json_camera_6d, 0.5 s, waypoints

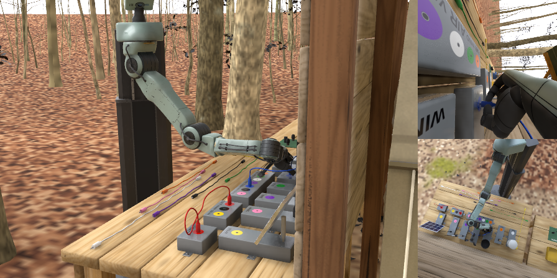R 347 135 1880, 70 57 43, -23 -39 89, 0, tips 20 41 128, 25 67 132, 8 54 75, -14 52 68. Base. Camera 625, -2 -97 -23
{"arm": {"position": [0.347, 0.135, 1.880], "rotation": [-0.678, 0.720, 0.146, -0.227, -0.395, 0.890], "gripper": 0.000, "thumb": [0.020, 0.041, 0.128], "index": [0.025, 0.067, 0.132], "middle": [0.008, 0.054, 0.075], "ring": [-0.014, 0.052, 0.068]}, "base": [0.000, 0.000, 0.000]}

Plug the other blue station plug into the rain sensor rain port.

{"arm": {"position": [0.347, 0.152, 1.885], "rotation": [-0.684, 0.715, 0.148, -0.225, -0.399, 0.889], "gripper": 0.000, "thumb": [0.026, 0.067, 0.113], "index": [0.030, 0.043, 0.113], "middle": [0.009, 0.054, 0.076], "ring": [-0.014, 0.052, 0.067]}, "base": [0.000, 0.000, 0.000]}
